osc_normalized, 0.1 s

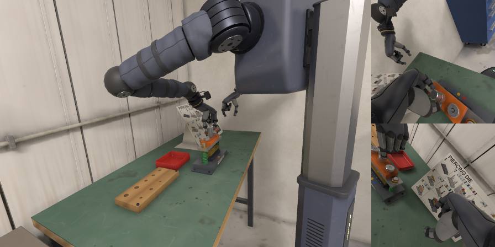R 431 -251 1014, -1 -4 -100, 76 65 -3, 25, tips 15 19 124, 15 75 125, 7 44 74, -10 41 66, -21 39 60. L 352 2 993, 0 -1 -100, 3 100 -1, 19, tips 15 -23 125, 16 -70 125, 6 -44 74, -10 -40 66, -21 -39 60. Base. Camera -240 598 1206, 78 -59 -21, -62 -78 -8

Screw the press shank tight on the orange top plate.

[0.000, 0.000, 0.000, 0.000, 0.000, 0.000, 0.48, 0.000, 0.000, 0.000, 0.000, 0.000, 0.000, 0.000, 0.000, 0.000, 0.000, 0.000, 0.000, 0.000, 0.000, 0.000, 0.002, -0.002, 0.000, 0.000, 0.003, 0.070, 0.60, 0.000, 0.000, 0.000, 0.000, 0.000, 0.000, 0.000, 0.000, 0.000, 0.000, 0.000, 0.000, 0.000, 0.000, 0.000, 0.000, 0.000, 0.000]
